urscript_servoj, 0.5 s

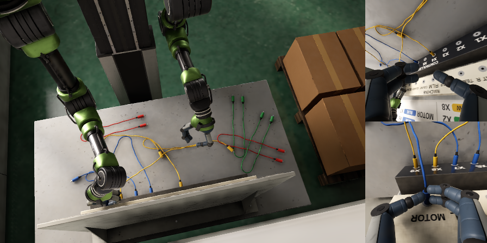R joints -17 5 100 -43 -104 -82, 514 -173 1010, 17 0 -99, -3 100 -1, 3, tips 0 -9 126, 12 10 130, -12 12 132. L joints 5 -37 138 -8 -51 -126, 361 198 1064, 38 -38 -84, 71 70 1, 25, tips 0 22 129, 12 -20 130, -12 -20 130. Torso joints 807. Base. Camera 694 87 2153, -37 8 -93, 20 98 0
servoj([-0.2950, 0.0853, 1.7449, -0.7458, -1.8073, -1.4311]) # right
rq_move(248) # right
set_thumb([0.000, -0.009, 0.126]) # right
set_index([0.012, 0.010, 0.130]) # right
set_middle([-0.012, 0.012, 0.132]) # right
servoj([0.0799, -0.6545, 2.4050, -0.1332, -0.8856, -2.1939]) # left
rq_move(205) # left
set_thumb([0.000, 0.022, 0.129]) # left
set_index([0.012, -0.020, 0.130]) # left
set_middle([-0.012, -0.020, 0.130]) # left
set_torso([0.807])
set_base([0.000, 0.000, 0.0000])

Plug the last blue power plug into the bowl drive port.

servoj([-0.2974, 0.0591, 1.8302, -0.7585, -1.8586, -1.4637]) # right
rq_move(204) # right
set_thumb([0.000, -0.022, 0.130]) # right
set_index([0.012, 0.021, 0.131]) # right
set_middle([-0.012, 0.020, 0.130]) # right
set_thumb([0.000, 0.022, 0.130]) # left
set_index([0.012, -0.021, 0.130]) # left
set_middle([-0.012, -0.021, 0.131]) # left
set_base([0.000, 0.000, -0.0005])
